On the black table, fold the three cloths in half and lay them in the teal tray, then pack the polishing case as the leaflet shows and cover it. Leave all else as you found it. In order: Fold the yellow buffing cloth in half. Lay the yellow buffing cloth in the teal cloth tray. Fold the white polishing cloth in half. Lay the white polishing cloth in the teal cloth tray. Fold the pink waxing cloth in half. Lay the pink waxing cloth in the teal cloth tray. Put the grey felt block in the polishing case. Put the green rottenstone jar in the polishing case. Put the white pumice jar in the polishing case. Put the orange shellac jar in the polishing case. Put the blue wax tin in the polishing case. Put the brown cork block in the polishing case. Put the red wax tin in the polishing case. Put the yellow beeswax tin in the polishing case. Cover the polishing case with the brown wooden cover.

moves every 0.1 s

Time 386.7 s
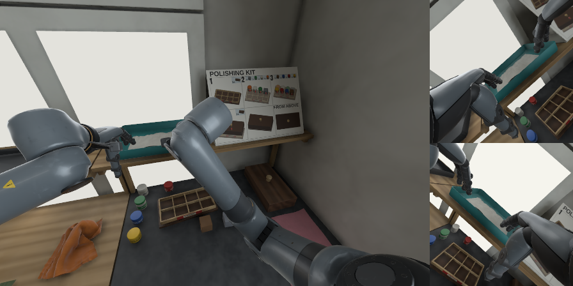C532 R479569356488596525459472587096t517488622i529605624m506606625r482606621e536608307 L435569345497596528509528404096t516513622i529394624m506394625r482395621e381555241 E475532

R502526487m500501500 L504526478
R501528490499499500500 L504529480r500499500
R501530491 L503531481
R501532492 L502533481499499500500e496510483
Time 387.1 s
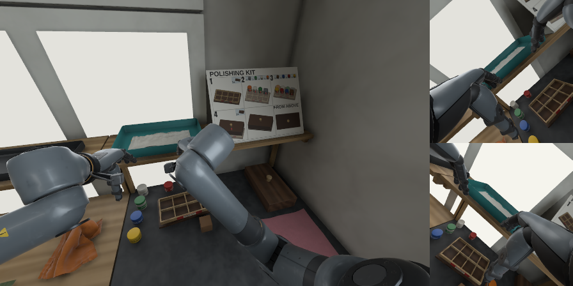C532 R479581351488596525458472587096t517487622i529604624m506607625r482607621e543616298 L436581336497596527509528404096t516513622i529394623m506393625r482393621e378561233 E475532

R501534492499500500500 L503534481e497510484
R500535493498500500500 L503535482498498500500
R500536494498499499500 L503536484
R501537495 L502538486498498500500
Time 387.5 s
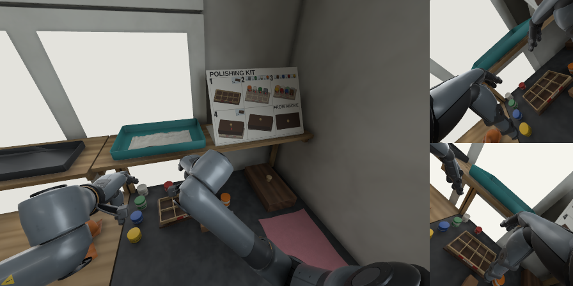C532 R479597348488597523458474587096t517487622i529604624m506607625r482607621e551622288 L438596328497597526511526404096t516513622i529394623m506393625r482393621e377566228 E475532

R501538495498499499500 L501539487498498500500
R500538495 L502538488497498500500
R500537497498500499500 L501537490497498499500e503514494
R500537498498500499500 L500537492498498499500e503514493
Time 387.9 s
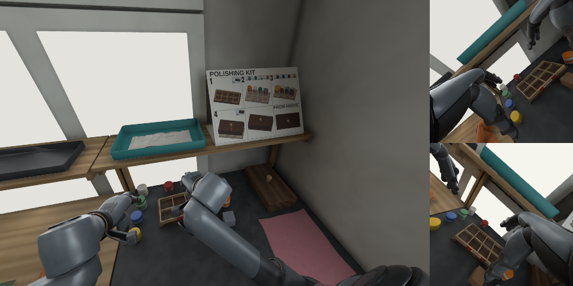C532 R479613346490597520457477587096t517487622i529604624m506607625r482607621e558625278 L438613323497597522515522404096t516513622i529394623m506393625r482393621e379574224 E475532

R500535499498499499500 L499536494498498500500e504515495
R500533499498499499500 L500534496497498500500
R500531499497499499500 L500531497497498500500
R501529499 L499528498498498500500
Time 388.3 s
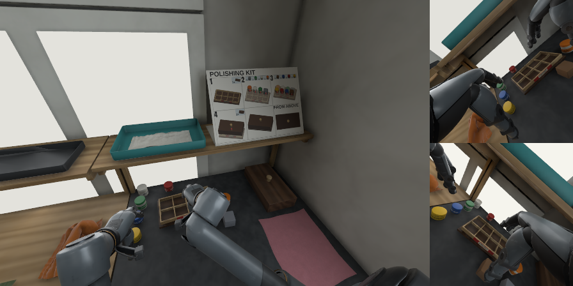C532 R479627346491598517455481587096t517487622i529604624m506607625r482607621e563625272 L438627321496598519518519403096t516513622i529394623m506393625r482393621e381580223 E475532

R501521499499500499500 L499521498
R500509499 L500509499
hold
L500500500
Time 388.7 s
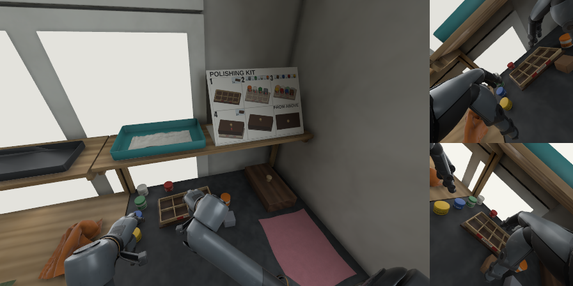C532 R480633346492598516455482588096t517487622i529605624m506607625r482607621e564626270 L438633321496598518519518403096t516513622i529394623m506393625r482393621e382583222 E475532

L500500500499500500500
hold
hold
hold
B499500497
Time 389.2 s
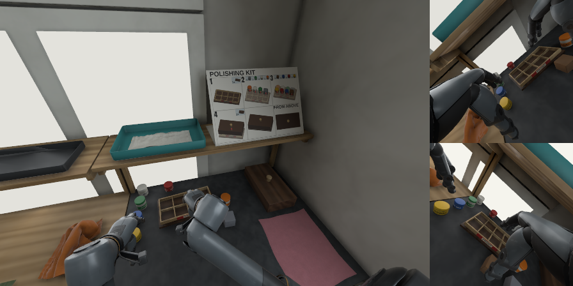C532 R480633346492598516455482588096t517487622i529605624m506607625r482607621e564626270 L438633321496598517519517403096t516513622i529394623m506393625r482393621e382583222 E475532

B494500489
B488500476
R502499499 L502499499 B481501462
B476501450
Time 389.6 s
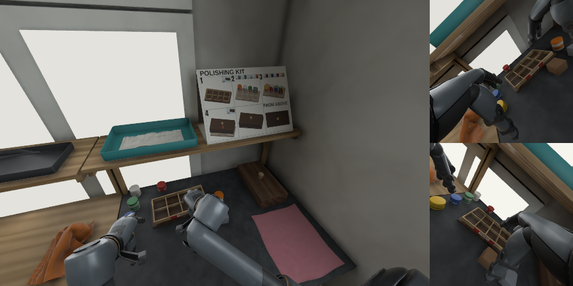C532 R480633346492598516455482588096t517487622i529605624m506607625r482607621e565625270 L438633320496599517519517403096t516513622i529394623m506393625r482393621e382583222 E475532

R503499499 B470502442
L501499500 B466502435
B463502429
R501499499 B462503425
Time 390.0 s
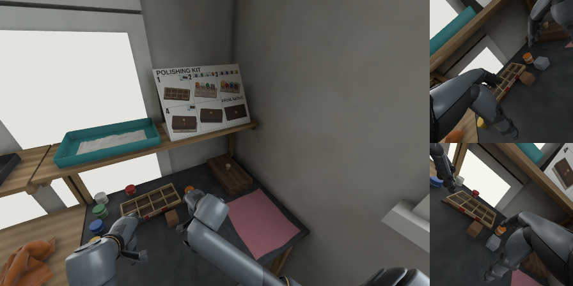C532 R480633346492598516455482588096t517487622i529605624m506607625r482607621e564625270 L438633321496598517519517403096t516513622i529394623m506393625r482393621e382583222 E475532

B461503423
L501500500 B460503423
B461503426
B463503429
